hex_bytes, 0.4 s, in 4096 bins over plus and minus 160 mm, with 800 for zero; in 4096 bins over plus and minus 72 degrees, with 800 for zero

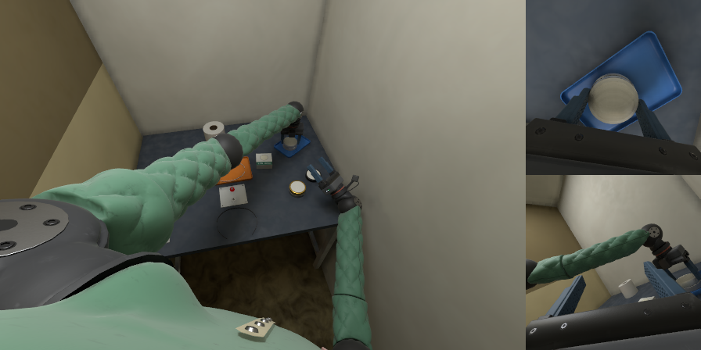R 213 678 618, -60 -41 69, 59 36 73, 96. L 146 832 923, 1 99 11, 100 0 -7, 74. Camera 870, 0 77 64, 100 0 0

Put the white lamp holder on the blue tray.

80080080080080080020A8098017FC8008008002A6
